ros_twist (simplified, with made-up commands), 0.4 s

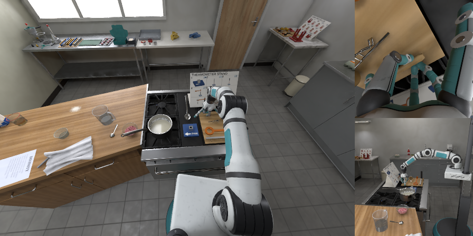R 757 41 53, 0 0 -100, 98 18 0, 13, tips 0 -14 146, 108 -35 133, 7 13 145, -7 13 145, -108 -35 133. Base. Head 8 52. Camera 18 198 908, 61 8 -79, 14 -99 0

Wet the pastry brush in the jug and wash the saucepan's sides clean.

twist: {linear: {x: -0.013, y: -0.002, z: 0.176}, angular: {x: -0.01, y: -0.13, z: 0.00}}
gripper: {position: 0.000}
thumb: {thumb_x: 0.000, thumb_y: 0.000, thumb_z: 0.000}
index: {index_x: -0.020, index_y: 0.007, index_z: 0.014}
middle: {middle_x: 0.003, middle_y: -0.001, middle_z: 0.002}
ring: {ring_x: -0.005, ring_y: -0.003, ring_z: 0.001}
little: {little_x: 0.020, little_y: 0.007, little_z: 0.014}
cmd_vel: {linear: {x: 0.000, y: 0.000}, angular: {z: 0.000}}
head: {pan: 0.00, tilt: 0.00}
